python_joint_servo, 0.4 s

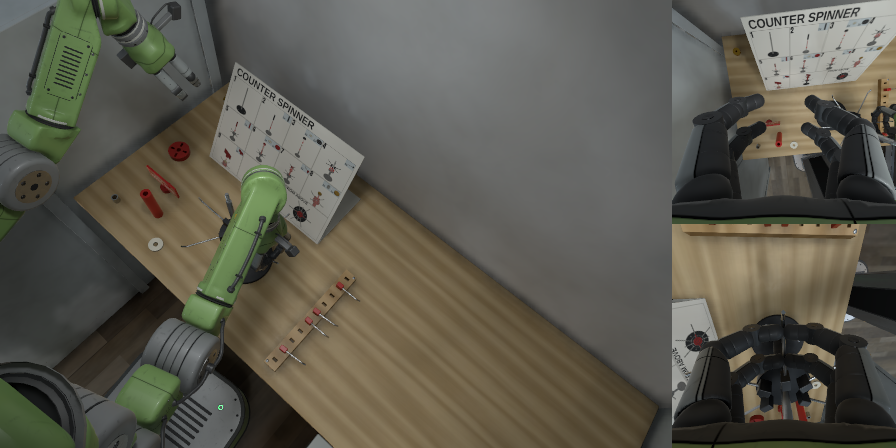R joints -11 -7 60 54 119 149 -43, 483 -122 989, -12 -3 -99, -99 12 11, 0, tips 19 -7 130, 18 7 130, -18 7 130, -18 -7 130. L joints 0 12 79 40 128 144 -159, 624 179 1236, 33 -9 -94, -26 -97 0, 44, tips 18 30 147, 18 -30 146, -18 -30 146, -18 30 146. Torso joints 842. Base. Camera 224 -389 1938, 40 17 -90, 54 -84 8
right.servo_j([-0.187, -0.127, 1.048, 0.934, 2.074, 2.599, -0.759])
right.gripper.move(0.000)
right.move_thumb(0.019, -0.007, 0.130)
right.move_index(0.018, 0.007, 0.130)
right.move_middle(-0.018, 0.007, 0.130)
right.move_ring(-0.018, -0.007, 0.130)
left.servo_j([0.005, 0.210, 1.376, 0.694, 2.240, 2.517, -2.783])
left.gripper.move(0.044)
left.move_thumb(0.018, 0.030, 0.147)
left.move_index(0.018, -0.030, 0.146)
left.move_middle(-0.018, -0.030, 0.146)
left.move_ring(-0.018, 0.030, 0.146)
torso.move(0.842)
base.move(0.000, 0.000, 0.000)

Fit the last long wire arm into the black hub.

right.servo_j([-0.184, -0.139, 1.028, 0.966, 2.082, 2.600, -0.696])
right.move_thumb(0.018, 0.003, 0.123)
right.move_index(0.019, -0.010, 0.117)
right.move_middle(-0.017, -0.008, 0.121)
right.move_ring(-0.017, 0.009, 0.120)
left.servo_j([0.004, 0.210, 1.376, 0.693, 2.239, 2.517, -2.783])
left.move_thumb(0.018, 0.030, 0.146)
left.move_middle(-0.018, -0.030, 0.147)
left.move_ring(-0.018, 0.030, 0.147)
